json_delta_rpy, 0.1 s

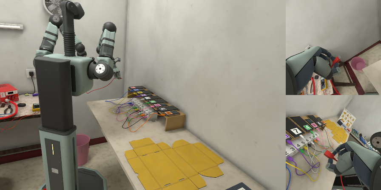R 356 -197 265, 14 -15 -98, -73 -68 1, 5, tips 15 26 91, 16 50 92, 5 38 54, -8 36 47. L 382 128 265, 10 -7 -99, -61 -79 -1, 2, tips 16 -28 91, 16 -47 92, 5 -38 52, -9 -36 47. Base. Camera -958 -711 647, 92 22 -33, 25 -96 8

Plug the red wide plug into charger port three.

{"right": {"position": {"x": 4.1, "y": -3.9, "z": -9.1}, "grip": 0.00}, "left": {"position": {"x": -0.1, "y": -11.3, "z": -6.3}, "rotation": {"roll": 0.0, "pitch": 0.1, "yaw": -3.6}, "grip": 0.00}, "base": {"forward": 0.2, "left": 0.3, "turn_left": 0.0}}
